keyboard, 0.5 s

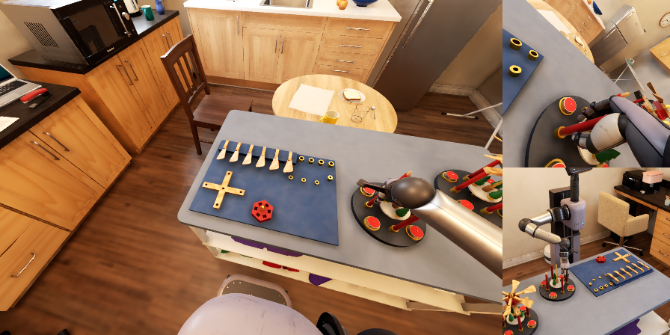R 406 520 263, 2 100 -1, 69 -1 73, 17, tips 12 25 104, 20 54 106, 5 54 105, -9 34 52. Base. Camera 606, 0 81 59, 100 0 0

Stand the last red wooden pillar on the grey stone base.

> r29 z8 thumb 0 -4 0 index 0 5 0 middle 0 4 0 ring 0 0 1
